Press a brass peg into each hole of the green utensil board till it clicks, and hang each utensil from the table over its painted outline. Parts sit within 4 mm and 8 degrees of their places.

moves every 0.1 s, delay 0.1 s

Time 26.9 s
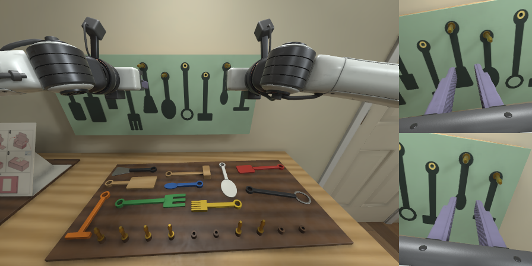C526 R535517369497524597600501503034e605513277 L451517368500524597600500500034e388509264 E499527

R508539470480501500500 L515539469480500499500e506492501
R508540469480501500500 L514539469480500500500e507493502
R507540469480500499500 L514539469480500500500
R508539470480500499500 L515539469481500500500
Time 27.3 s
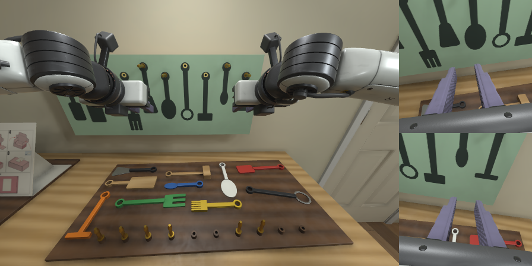C526 R538535356498551586600501502034e609513274 L458535354500552585600500500034e390506264 E499527

R508539470480500499500 L515539468481500500500
R508539470480500500500 L514539468480500500500
R508539469481500500500 L514539469480500500500e511498509
R508539469481501499500 L514539469480500500500e512499510
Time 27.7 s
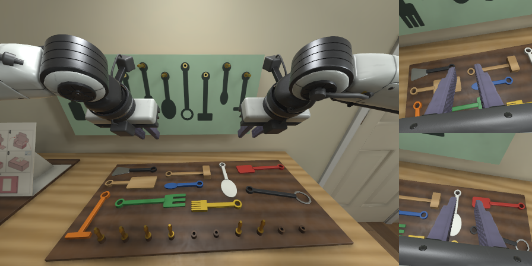C526 R542554340498576565600501502034e613516272 L465554338500577564600500500034e395505268 E499527

R508539469480501499500 L514538468480500500500e511502512
R507538470480500500500 L514538468481500499500
R508538470480500500500 L515538469481500499500
R508537470481500499500 L515538469480500500500
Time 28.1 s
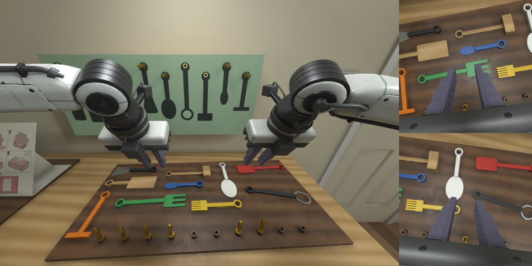C526 R545571326499592539600501501034e615521272 L471571324500592539600500500034e400507274 E499527

R508537470481500499500 L514538469480500500500
R508538470481500499500e503512501 L513538469481500500500e512513515
R508539471481500499500e503512501 L513538470482500499500e513514515
R507539473484501500500 L513539472485500499500
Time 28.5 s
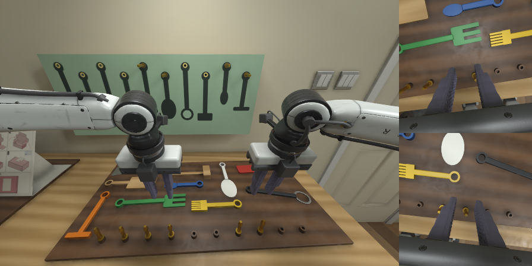C526 R548586315500599515600500501034e616525273 L476586312500599514600500501034e404511280 E499527

R506537476488501500500 L511538477489500500500
R503527485494500500500 L507527485494500500500
R501515494 L503515493
R501507497
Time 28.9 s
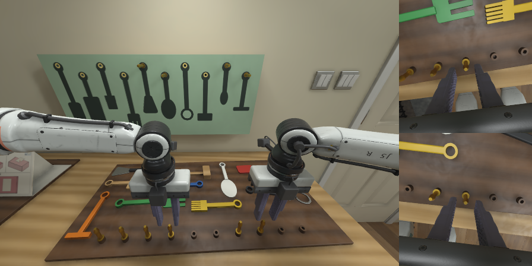C526 R550600306500600500600500501034e618532273 L480600303500600500600500501034e409519285 E499527

L500501500
R500500501
hold
hold
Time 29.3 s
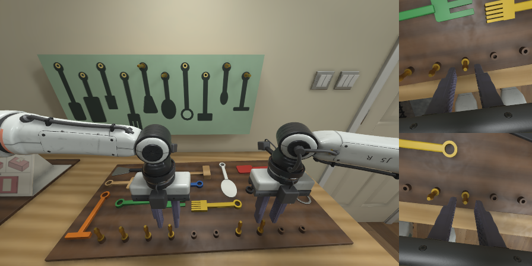C526 R551601306500600500600500501034e618532273 L480601303500600500600500501034e409519285 E499527

hold
R499510500 L499510501
R499521500 L499521501
R500526500 L500527500
R500525500 L500526500e503509504
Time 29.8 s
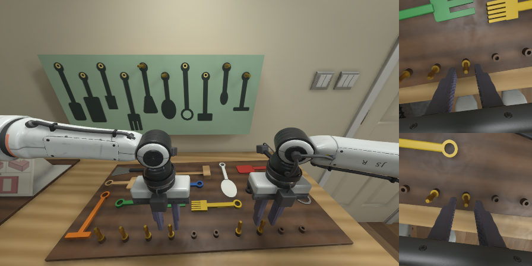C526 R550605306500600500600500501034e618534273 L480605303500600500600500501034e409522286 E499527

R500520500 L500520500
R500513500500500500500 L500513500
R500507500 L500507500
hold
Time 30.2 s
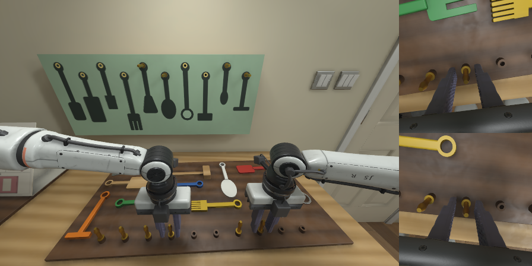C526 R550614306500600500600500501034e618538274 L480614303500600500600500501034e410525288 E499527

hold
R500500500500500500466 L500499500500500500466
hold
hold
hold
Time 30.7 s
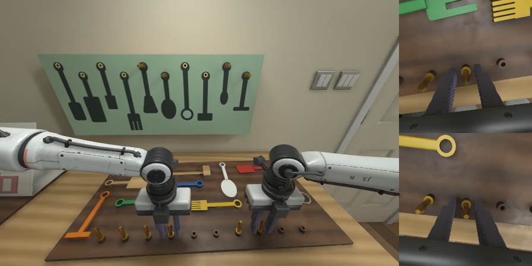C526 R550615306500600500600500501028e618539274 L480614303500600500600500501034e410526288 E499527

hold
hold
R500498500 L500499500
R500490500 L500490500
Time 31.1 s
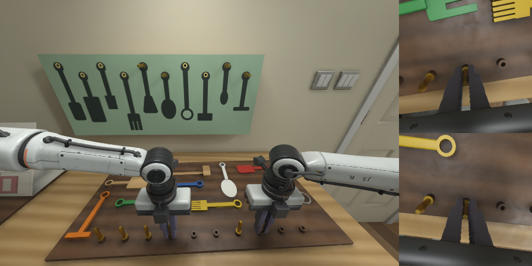C526 R550615306500600500600500501011e618539274 L480614303500600500600500501011e410525288 E499527

R500479501e501488498 L500479501
R498469504502500500500e499484499 L497470505502500500500
R495463510504500500500e496482501 L492463510504500500500
R491460517509500500500 L487459517509500500500
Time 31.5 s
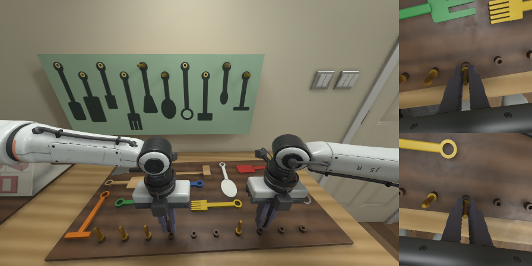C526 R550606307500600502600500501011e618534273 L480606304500600502600500501011e409522286 E499527

R488459523514500500500 L484459524514500500500
R486460527517500500500 L481460527516500501500
R486462528517500500500 L480462529517500501500e485483481
R485463529518500500500 L480463531518500500500e483486480
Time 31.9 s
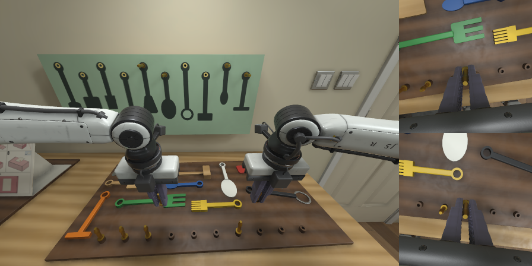C526 R544586318500597523600500501011e614525275 L472586316500597523600500501011e400512277 E499527

R485463530518500500500 L479463531518500500500e482491480
R484464531518500501500 L478464531518500501500
R484464531518500501500 L478464532518500501500
R485464531518500500500 L478464533518500500500
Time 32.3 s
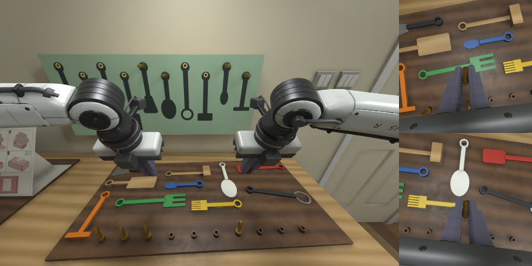C526 R538570331500587549600500500011e609518277 L462570329500587549600500500011e392509268 E499527

R484464531518500500500 L478464533518499500500
R484465532518500500500 L478464532519499500500e486502485
R484465532519500500500 L478464532519500500500e486503485
R484465532518500501500 L477465532518500501500e487505487
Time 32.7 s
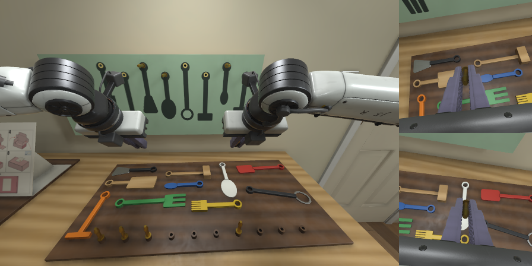C526 R531554345500571570600500500011e602514280 L453554344500571571600500501011e385511262 E499527

R483464532518499501500 L477465533518500501500e489507490
R484465532518499500500 L477465533518500500500e490509491
R484465531518500500500 L478466533518500500500e491510493
R484465531518500500500 L478466533519500500500e492510495
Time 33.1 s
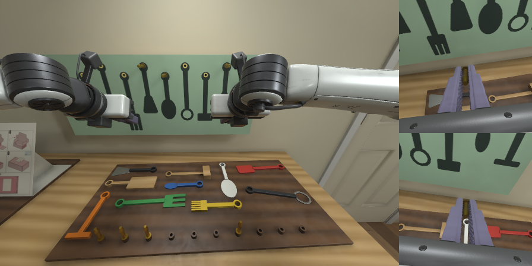C526 R524539360499550587600500501011e595511282 L443538359500549587600500501011e381514258 E499527

R484465532519500501500 L478465533519500500500
R485467533519500501500 L478465533518500500500
R485468533518500500500 L478466533518500500500
R484467534518500500500 L478467535518500500500
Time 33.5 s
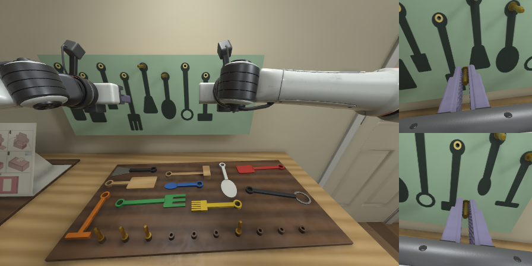C526 R517525372500527596600500500011e589511285 L434525372500527596600500500011e379518257 E499527

R485468535517499500500 L479469535517500500500e504506509
R487474534513499500500 L484474534513500500500
R491481531508500500500 L488480531508500500500
R495488522504500500500 L493489522
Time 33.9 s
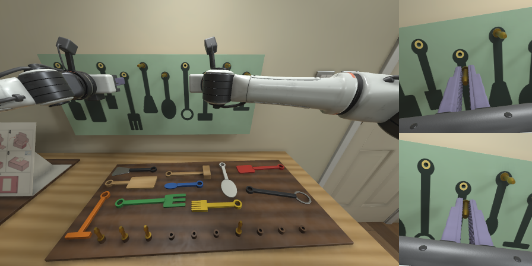C526 R510511389499502600600500501011e577512290 L425511389500502600600500500011e381521263 E499527

R498495513 L497496512
L500498504
R500501501 L501499501
hold
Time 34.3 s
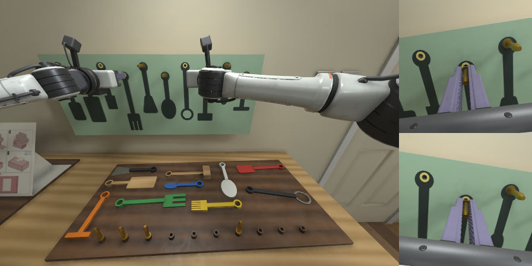C526 R509508394499500600600500501011e575513290 L423509394500500600600500500011e383520264 E499527

hold
R501500503500499501500 L501500502501499500500
R501500505500497500500 L501499504501498500500
R501500506 L500499506500498500500
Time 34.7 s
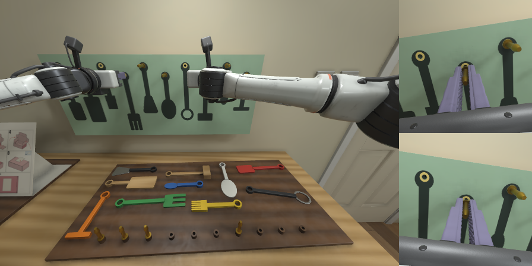C526 R510508395498500600600500502011e575513290 L424509395499500600600500501011e383520265 E499527

R500500505 L499499505
R499500505 L499500505
R499500507 L500501507
hold
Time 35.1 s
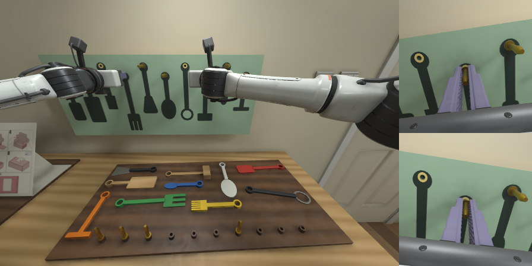C526 R510508397497500600600500503011e576514291 L423508397497500600600500503011e385520268 E499527

hold
R499501503
R499501498
R500501495
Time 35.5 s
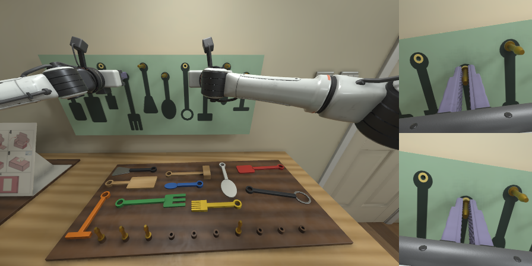C526 R510508397497500600600500503011e575514291 L424508397497500600600500503011e385520268 E499527

R501500493 L499501503
R500500496
hold
hold
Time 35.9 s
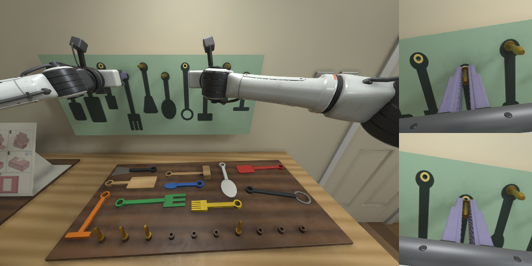C526 R510508395497500600600500503011e577513290 L424508397497500600600500503011e385520268 E499527

hold
hold
hold
R500502502
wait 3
R499500503
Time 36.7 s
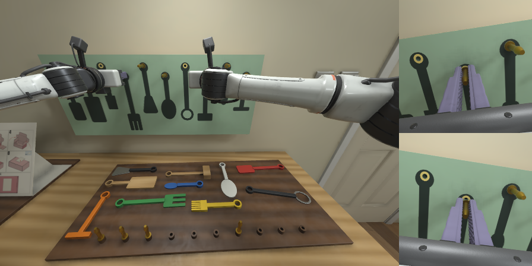C526 R510509395497500600600500503011e577514290 L424508397497500600600500503011e385520268 E499527

R499500506
R500501507
R500501507
R500500507
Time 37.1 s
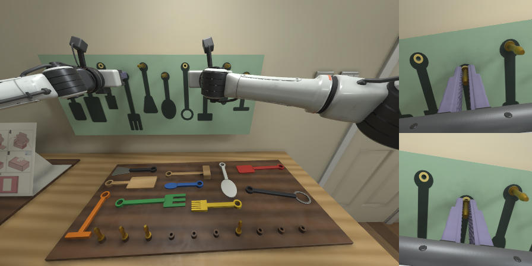C526 R509509397497500600600500503011e575514291 L424508397497500600600500503011e385520268 E499527

R500500508
hold
hold
R501500504
R501501500
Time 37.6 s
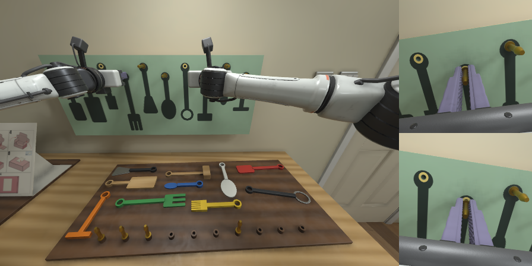C526 R509509398497500600600500503011e575514291 L423508398497500600600500503011e385520268 E499527

R500501496
R500500494
hold
hold
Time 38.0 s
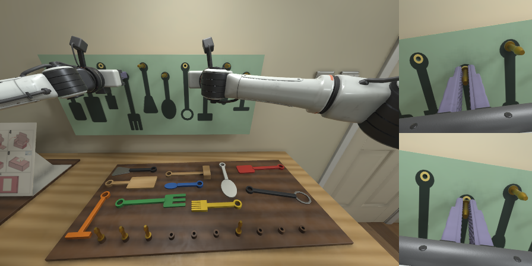C526 R509508395497500600600500503011e576513290 L424508397497500600600500503011e385520268 E499527

R500501501
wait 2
R500501503501500501500
R500500505502500501500
R500500506
